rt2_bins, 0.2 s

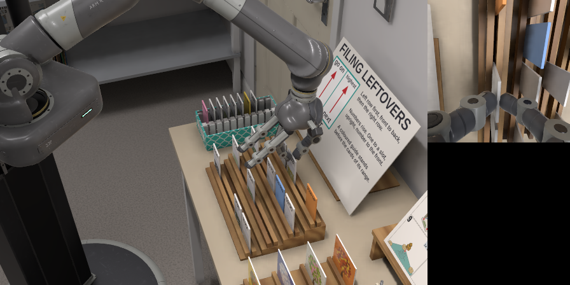R 574 367 939, -7 -8 -99, -66 -75 11, 1, tips 0 -14 176, 30 125 157, 0 10 179, -30 124 157. Base. Camera 1039 -619 1946, -43 61 -67, 84 54 -5

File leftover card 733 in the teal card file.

0 128 128 139 128 128 128 255 128 134 126 128 123 133 128 120 124 128 122 133 128 128 128
